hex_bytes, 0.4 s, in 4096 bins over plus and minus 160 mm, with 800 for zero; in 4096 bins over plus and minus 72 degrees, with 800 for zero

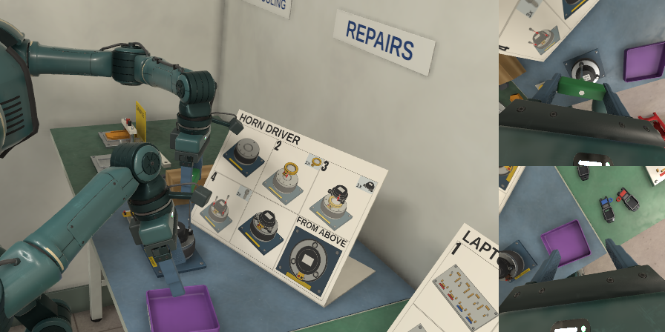R -72 561 761, 34 94 -2, 9 -5 -99, 85. L -75 527 1029, 0 100 1, -15 1 -99, 75. Base. Camera 707, 4 42 91, 100 -9 0

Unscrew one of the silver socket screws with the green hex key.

8008008008008008003A38047E4814800800800676800800800
